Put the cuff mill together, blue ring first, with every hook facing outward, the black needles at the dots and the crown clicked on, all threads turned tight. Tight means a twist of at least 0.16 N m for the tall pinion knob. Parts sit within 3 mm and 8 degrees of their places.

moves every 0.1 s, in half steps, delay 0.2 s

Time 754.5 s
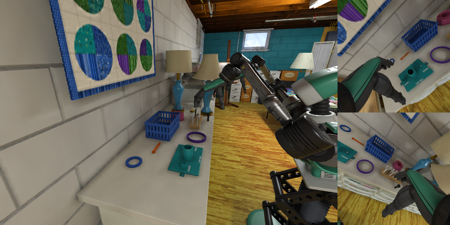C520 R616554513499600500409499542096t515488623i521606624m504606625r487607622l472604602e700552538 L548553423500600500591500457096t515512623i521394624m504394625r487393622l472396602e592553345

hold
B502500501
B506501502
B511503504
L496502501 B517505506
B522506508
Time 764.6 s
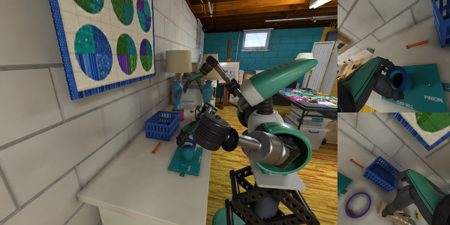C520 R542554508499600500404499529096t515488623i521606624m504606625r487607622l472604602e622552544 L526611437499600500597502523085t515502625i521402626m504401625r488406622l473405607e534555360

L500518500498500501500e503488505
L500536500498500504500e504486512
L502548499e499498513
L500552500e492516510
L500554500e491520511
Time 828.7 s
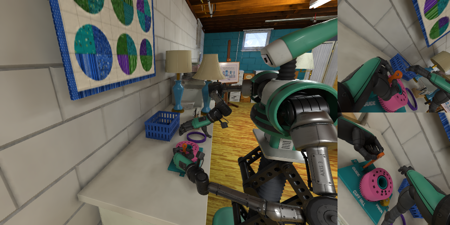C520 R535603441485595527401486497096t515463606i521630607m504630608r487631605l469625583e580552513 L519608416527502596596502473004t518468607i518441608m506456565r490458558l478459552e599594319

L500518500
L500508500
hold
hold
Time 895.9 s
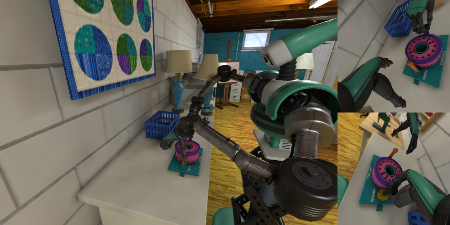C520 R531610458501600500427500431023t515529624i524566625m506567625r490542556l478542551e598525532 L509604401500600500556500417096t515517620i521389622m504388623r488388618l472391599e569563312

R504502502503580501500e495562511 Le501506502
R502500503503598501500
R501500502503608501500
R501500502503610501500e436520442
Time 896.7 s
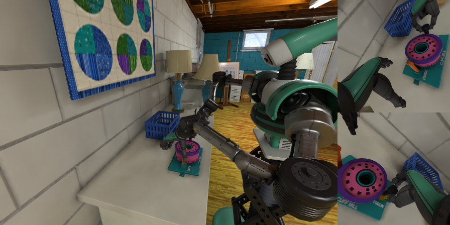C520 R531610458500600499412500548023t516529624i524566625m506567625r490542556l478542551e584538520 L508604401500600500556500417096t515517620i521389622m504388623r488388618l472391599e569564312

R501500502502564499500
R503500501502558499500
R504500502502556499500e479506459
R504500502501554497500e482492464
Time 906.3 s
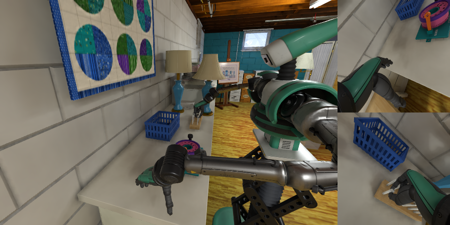C520 R557609537500600500404500528000t515535624i516557625m506544567r490540559l479540553e664548545 L492603344500600500556500417096t515517620i521389622m504388623r488388618l472391599e583543301

R501446497502498499500
R496448488502490499500t502513496m500501498r500501499l500501499
R488456472500476500500
R478460450498460501500
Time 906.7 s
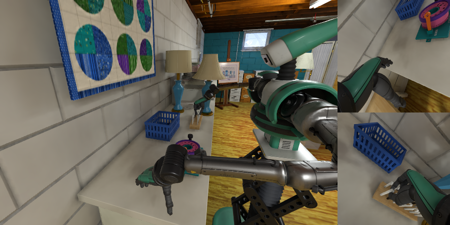C520 R557600536500600501404499527000t515535624i516557625m506544565r490541558l478541552e664547545 L492603344500600500556500417096t515517620i521389622m504388623r488388618l472391599e583543301

R467458428500444500500r499501499
R460452411500430500500
R458446400498422501500
R456442394497418499500
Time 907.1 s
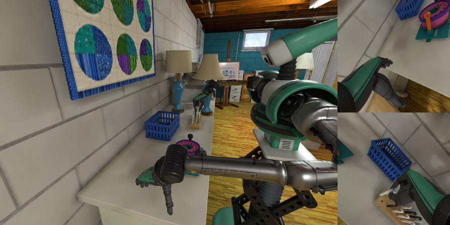C520 R552591524499600501400499495001t515535624i516557625m506545563r490542557l478541551e656543547 L492603344500600500556500417096t515517620i521389622m504388623r488388618l472391599e583543301

R455442393497416499500
R455450393498416501500e389446491
R453460394497416502500
R453470394497416499500
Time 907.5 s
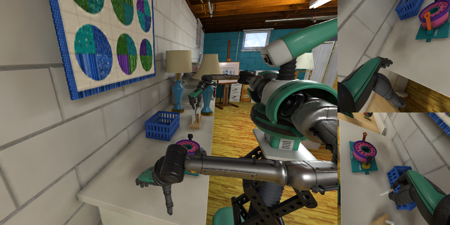C520 R541578499499600500425500433001t515535624i516557625m506545563r490542556l478542551e636533548 L492603344500600500556500417096t515517620i521389622m504388623r488388618l472391599e583543301

R454482391497416499500
R454490391497416499500e366490440
R455496393496416501500e367500424
R456500394497416502500e369506406
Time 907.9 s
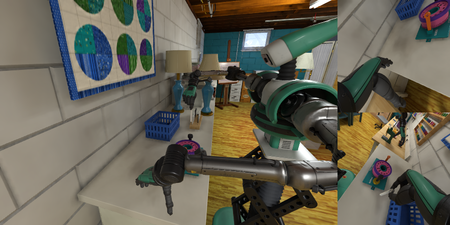C520 R533574480500600499470499405001t515535624i516557625m506545563r490542556l478542551e608527538 L492603344500600500556500417096t515517620i521389622m504388623r488388618l472391599e583543301

R457500396498418501500e379510389
R461502405498428501500e397510382
R467506421498440501500
R476522444498456501500
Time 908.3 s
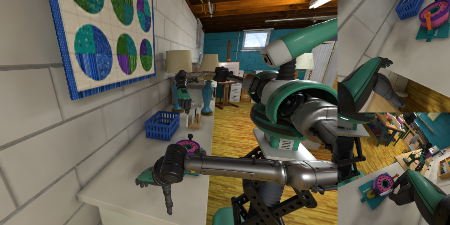C520 R522574455501600498535497406001t515535624i516557625m506545563r490542556l478542551e583529516 L492603344500600500556500417096t515517620i521389622m504388623r488388618l472391599e583543301

R486546466500472500500
R494560485501486502500
R498560497
R501548502e499514503
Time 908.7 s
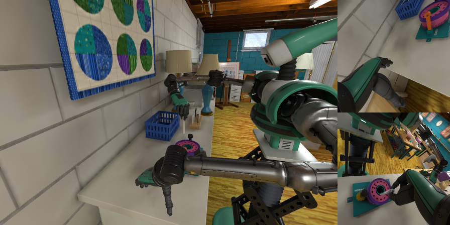C520 R519580447502600498555497417001t515535624i516557625m506545563r490542556l478542551e574535502 L492604344500600500556500417096t515517620i521389622m504388623r488388618l472391599e583543301

R501530502
R500514500
hold
hold
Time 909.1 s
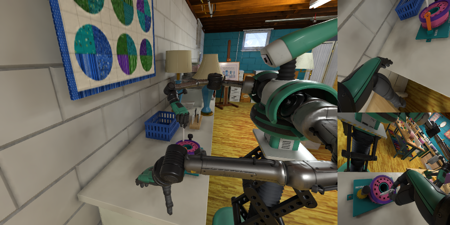C520 R519589447502600498556498417001t515535624i516557625m506545563r490542556l478542551e574537503 L492603344500600500556500417096t515517620i521389622m504388623r488388618l472391599e583543301

hold
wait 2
R497500502498506501500t503513496r500501499
R492504503499512503500
R492508503499512503500
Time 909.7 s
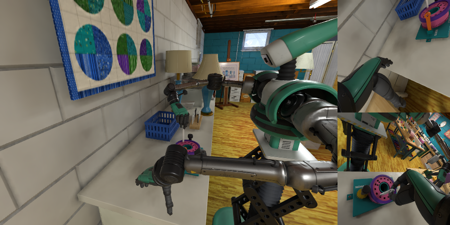C520 R518590447501600498555498416001t515535624i516557625m506545563r490542556l478542551e574537503 L492603344500600500556500417096t515517620i521389622m504388623r488388618l472391599e583543301

R497510502
R500510500
R500510500
hold
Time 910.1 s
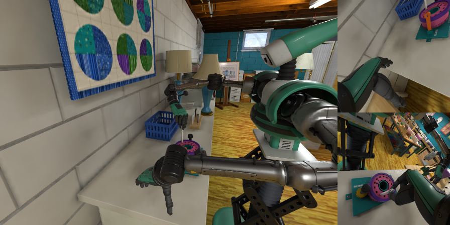C520 R517592447500600498550498414001t516535624i516557625m506545563r490543556l478542551e575538505 L492603344500600500556500417096t515517620i521389622m504388623r488388618l472391599e583543301

R500502500
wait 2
R500502500
R500506500
hold
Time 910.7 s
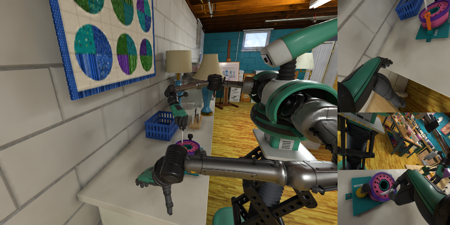C520 R517593447500600498550498414001t516535624i516557625m506545563r490543556l478542551e575539504 L492603344500600500556500417096t515517620i521389622m504388623r488388618l472391599e583543301

hold
hold
R502514499
R502528499
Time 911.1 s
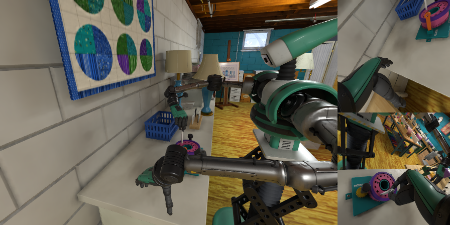C520 R517593447500600498550498414001t516535624i516557625m506545563r490543556l478542551e575539504 L492603344500600500556500417096t515517620i521389622m504388623r488388618l472391599e583543301

R501536502
R501532502
R500522500
R500512500
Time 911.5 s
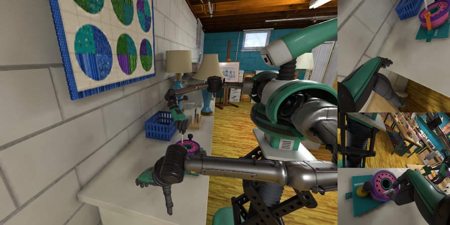C520 R517600447500600498550498414001t516535624i516557625m506545563r490543556l478542551e575543504 L492603344500600500556500417096t515517620i521389622m504388623r488388618l472391599e583543301

R500506500
hold
hold
hold
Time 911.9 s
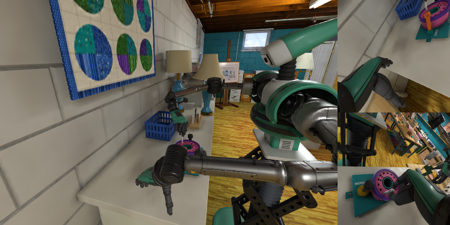C520 R517602447500600498550498414001t516535624i516557625m506545563r490543556l478542551e574544504 L492603344500600500556500417096t515517620i521389622m504388623r488388618l472391599e583543301

R500498500t501507498i501494498
Rt500501500i500499500
R500496500t500499500i500501500
R500494500t500498500i500501500
R501476502t500498500i500502500e502482503
R502456503500502500500t500497500i499503500e502472506
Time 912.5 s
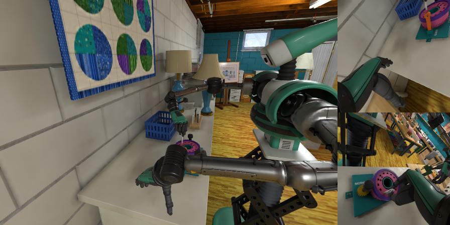C520 R517601447500600498550498414004t515533624i516559626m506545563r490543556l478542551e574544504 L492603344500600500556500417096t515517620i521389622m504388623r488388618l472391599e583543301

R506450513500510500500
R512460528500520500500t500499500i499503500m500500502r500498504l500499502
R520478554502536499500m500499507r500499504l501498505
R531494576502550499500m500499505r500498507l500499504e564482597
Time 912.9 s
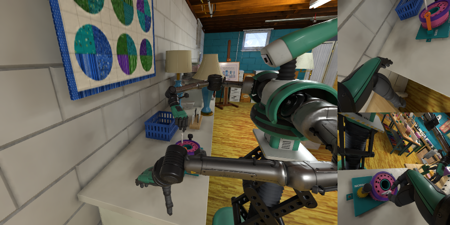C520 R519592451499600498541498409008t515530624i515562626m506545564r490541558l478541552e577538509 L492604344500600500556500417096t515517620i521389622m504388623r488388618l472391599e583543301

R540504596500566500500e593480613
R547506611500576500500m500499504r500500503l500500502e620486617
R550506618500582500500r500500502e630490604
R551508620502584499500r500500502e640492583
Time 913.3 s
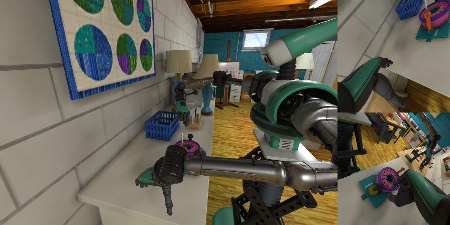C520 R526592469499600499500499400008t515530624i515563626m507543569r490540563l478540556e596534532 L492603344500600500556500417096t515517620i521389622m504388623r488388618l472391599e583543301

R550504621502584499500m500500502r500500502l500500502e642496565
R551508620501582497500m500501502e639506547
R549504620499582498500r500500501
R549506620502584499500l501500501
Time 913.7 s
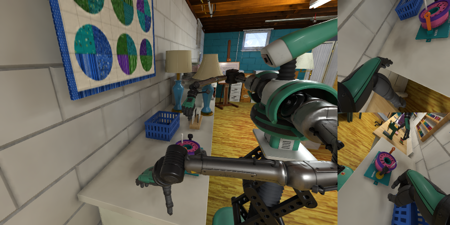C520 R537594494498600500443499418008t515530624i515563626m507543573r490540566l478540558e625534546 L492603344500600500556500417096t515517620i521389622m504388623r488388618l472391599e583543301

R550506621502584499500
R550506621501584497500l501499501
R547508621501584497500
R546508619502582499500
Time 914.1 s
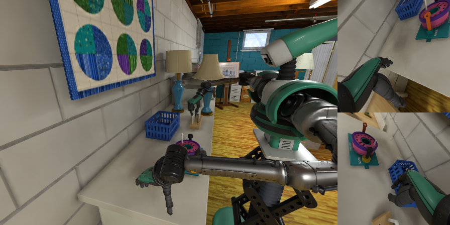C520 R549596522499600499404499473008t515530624i515563626m507543574r490540566l479539559e651541548 L492603344500600500556500417096t515517620i521389622m504388623r488388618l472391599e583543301

R541510605503572498500
R534516588502560496500e541522486
R523526562501542497500
R513534537502524499500
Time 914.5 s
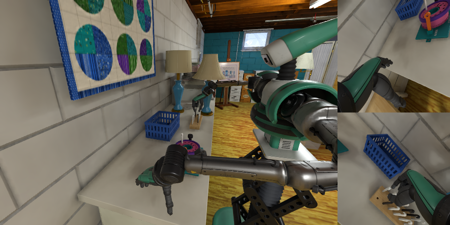C520 R557598542499600500402499521008t515530624i515563626m507543574r490540566l479539560e665547545 L492603344500600500556500417096t515517620i521389622m504388623r488388618l472391599e583543301

R507532517502510499500
R503520508502504499500
R501510502
hold
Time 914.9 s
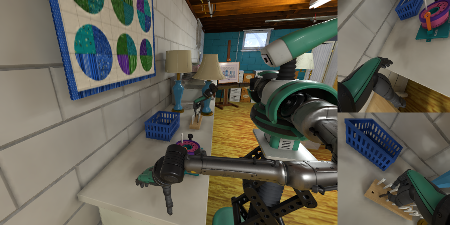C520 R558604546499600500404499528008t515530624i515563626m507543574r490540566l479539560e666548544 L492603344500600500556500417096t515517620i521389622m504388623r488388618l472391599e583543301

hold
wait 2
R502514499
R503528498
R504528499
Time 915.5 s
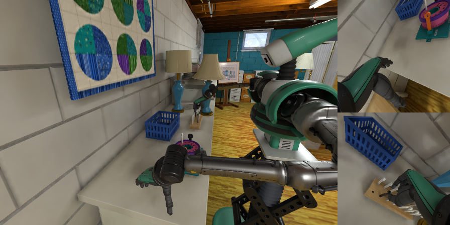C520 R558604546500600500404499528008t515530624i515563626m507543574r490540566l479539560e666548544 L492603344500600500556500417096t515517620i521389622m504388623r488388618l472391599e583543301

R503518501
R500510500
hold
hold
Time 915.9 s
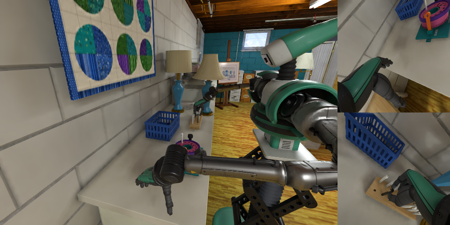C520 R559610546500600500404500528008t515530624i515563626m507543574r490540566l479539560e666548544 L492603344500600500556500417096t515517620i521389622m504388623r488388618l472391599e583543301

hold
Rt500505500i501494500
hold
Rt500505500i501493500
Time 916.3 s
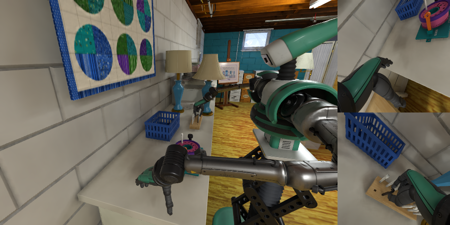C520 R559610546500600500404500528006t515531624i515562626m507543574r490540566l479539560e666548544 L492603344500600500556500417096t515517620i521389622m504388623r488388618l472391599e583543301

Rt499501500
Rt500505499i501494498r500500499l500500499
Rt501510497i502490496m500500497r500500497l500500498
Rt502514495i502488495l501500497
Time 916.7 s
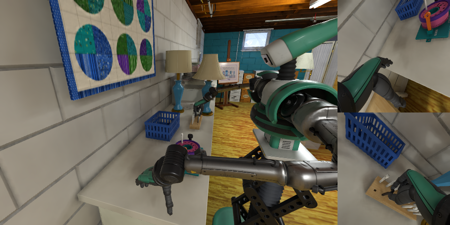C520 R559610546500600500404500528002t515533625i516558627m507543574r490540566l479539560e666548544 L492603344500600500556500417096t515517620i521389622m504388623r488388618l472391599e583543301

Rm500500497r500500497
Rt501513496i501487496m500500497r500500497l501501497
Ri502487495m500500497r500500497
Rm500500497r500500497l500500498
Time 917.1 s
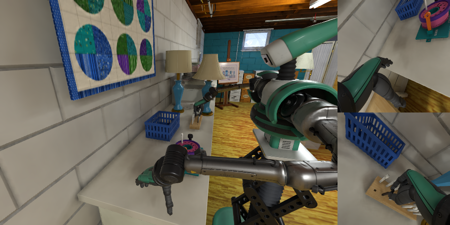C520 R559610546500600500404500528000t515535624i516557626m507544570r490540562l479539556e666548544 L492603344500600500556500417096t515517620i521389622m504388623r488388618l472391599e583543301

Rm500500497r500500497l500500498
R500490500
R500472500i502488496m500500497r500501497l500501498
R499456498
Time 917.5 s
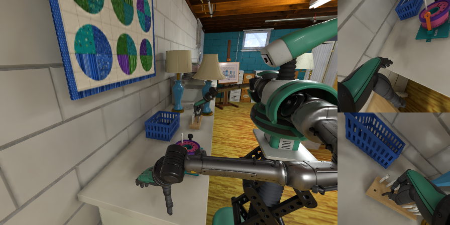C520 R559609546500600500404500528000t515535624i516556625m507544566r490540559l479540553e666548544 L492603344500600500556500417096t515517620i521389622m504388623r488388618l472391599e583543301

R498448497
R493454483500496500500t502513496m500501498r500501499l500501499
R484472460500492500500
R473482429500488500500
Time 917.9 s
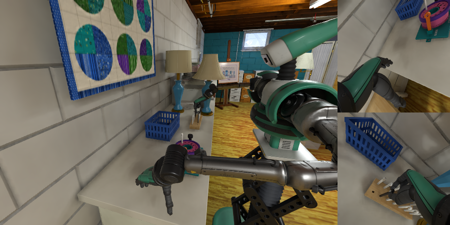C520 R558601545499600501404499528000t515535624i516557626m507544564r490541557l479541552e666548544 L492603344500600500556500417096t515517620i521389622m504388623r488388618l472391599e583543301

R462478400500484500500i502487495r499502499
R455466383500480500500
R454450376500480500500
R454438376498480501500e410452506
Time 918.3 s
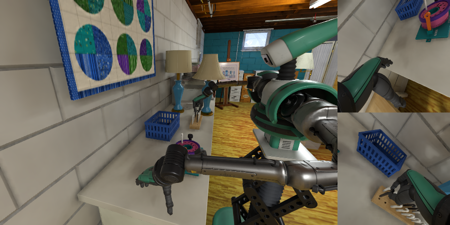C520 R552596529499600501402499518001t515535624i517557626m507545563r490543556l478541551e656543547 L492603344500600500556500417096t515517620i521389622m504388623r488388618l472391599e583543301

R454432376498480501500e402442499
R454436376500480500500e399434492
R452446375500478500500
R450454372498478501500
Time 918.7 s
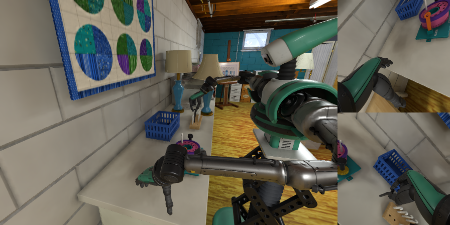C520 R542583503499600501400499504001t515535624i517557626m507545563r490543556l478541551e635531547 L492603344500600500556500417096t515517620i521389622m504388623r488388618l472391599e583543301

R450468367498478501500e390450457
R448482365499478503500e388456444
R447492364499478503500e390466432
R449498363497476502500e396476423
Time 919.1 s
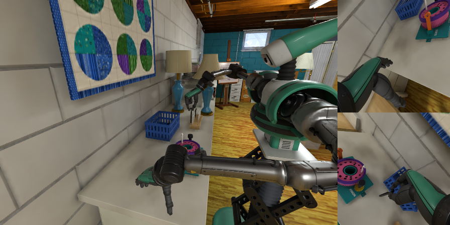C520 R531574475499600501401499488001t515535624i517557626m507545563r490543556l478541551e612520538 L492603344500600500556500417096t515517620i521389622m504388623r488388618l472391599e583543301

R449500363497476502500e403484416
R452502375498478504500t503513496
R459508395499482503500
R469524424498488501500
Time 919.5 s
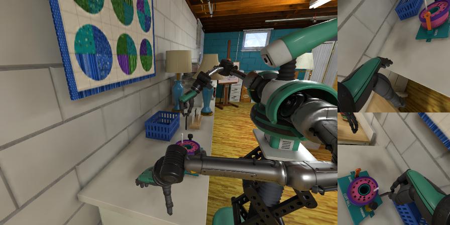C520 R520574446498600500404498471001t515535624i517557626m507545563r490543556l478541551e591517521 L492603344500600500556500417096t515517620i521389622m504388623r488388618l472391599e583543301

R481548455498492501500
R492564481e479526483
R496562498e489520495
R499546503
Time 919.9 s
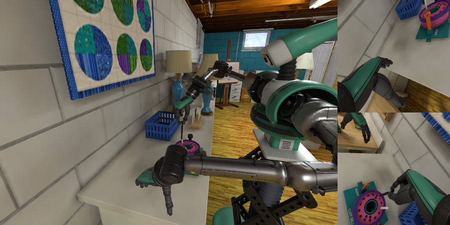C520 R514581432498600500407498464001t516535624i517557626m507545563r490543556l478541551e582521512 L492603344500600500556500417096t515517620i521389622m504388623r488388618l472391599e583543301

R501528502
R500514500
hold
hold
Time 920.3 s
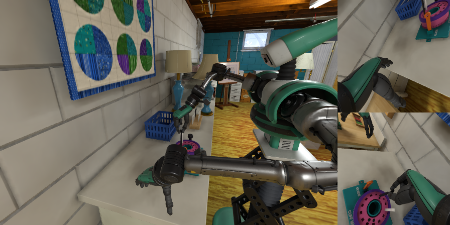C520 R514590432497600500407497464001t516535624i517557626m507545563r490543556l478541551e581524512 L492603344500600500556500417096t515517620i521389622m504388623r488388618l472391599e583543301

hold
R501500502
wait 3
R494500502501502502500
R488500504503504501500
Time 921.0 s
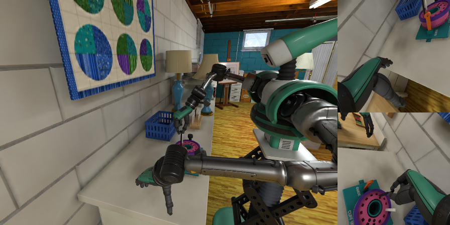C520 R514590432497600500407497464001t516535624i517557626m507545563r490543556l478541551e581524512 L492603344500600500556500417096t515517620i521389622m504388623r488388618l472391599e583543301

R489504502503504501500
R496510501502502499500
R500512500
R501508502
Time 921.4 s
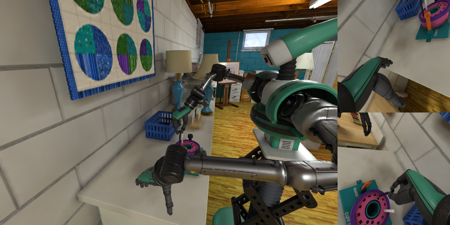C520 R512591432497600501406498466001t516535624i517557626m507545563r490543556l478541551e580524511 L492603344500600500556500417096t515517620i521389622m504388623r488388618l472391599e583543301

R501504502
hold
hold
hold
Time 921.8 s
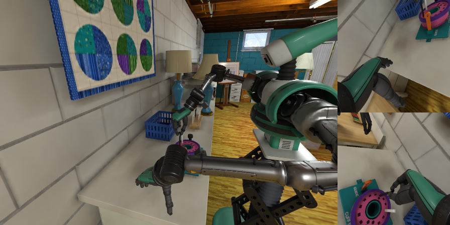C520 R512592432497600501406498466001t516535624i517557626m507545563r490543556l478541551e580525511 L492603344500600500556500417096t515517620i521389622m504388623r488388618l472391599e583543301

R500516500
R500532500
R500538500
R500534500
R502526499e495504493
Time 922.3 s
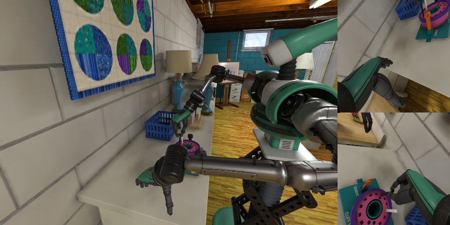C520 R512597432497600501406498466001t516535624i517557626m507545563r490543556l478541551e579528510 L492603344500600500556500417096t515517620i521389622m504388623r488388618l472391599e583543301

R502516499e498502497
hold
hold
hold
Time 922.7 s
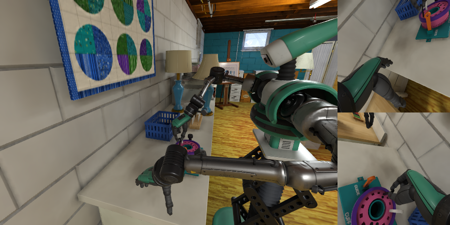C520 R512602432497600501406498466001t516535624i517557626m507545563r490543556l478541551e579529510 L492603344500600500556500417096t515517620i521389622m504388623r488388618l472391599e583543301

hold
Rt501507498i500494498
R500498500t499500500i500499500
Rt500499500i500501500
